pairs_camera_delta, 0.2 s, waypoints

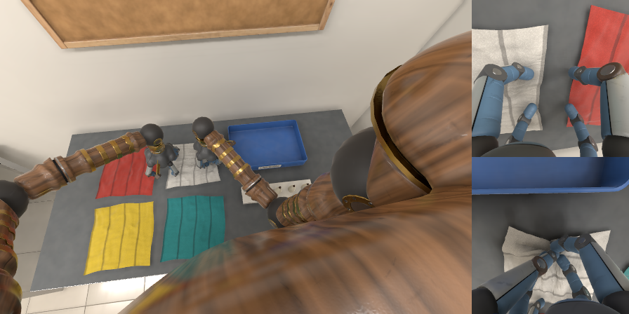R -122 12 1016, 0 43 90, -63 70 -33, 0, tips 0 11 173, 14 0 172, 0 30 176, -14 1 171. L -343 42 999, -13 44 89, -63 66 -41, 92, tips 0 57 179, 54 0 178, 0 -54 178, -57 0 179. Base. Head -28 64. Camera 1761, 0 -43 -90

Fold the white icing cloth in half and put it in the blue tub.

R: position x=+0 y=+0 z=+0 rotation rx=-0.3 ry=+0.0 rz=+0.1 thumb thumb_x=+0 thumb_y=+8 thumb_z=-6 index index_x=-13 index_y=+1 index_z=-7 middle middle_x=+0 middle_y=-19 middle_z=-10 ring ring_x=+10 ring_y=-1 ring_z=-6 | L: position x=+4 y=-1 z=+3 rotation rx=-0.1 ry=-0.1 rz=+0.1 grip=-4 thumb thumb_x=+0 thumb_y=-4 thumb_z=-1 index index_x=-5 index_y=+0 index_z=+0 middle middle_x=+0 middle_y=+5 middle_z=+0 ring ring_x=+7 ring_y=+0 ring_z=-1 | base forward=+0 left=+0 turn_left=+0.0
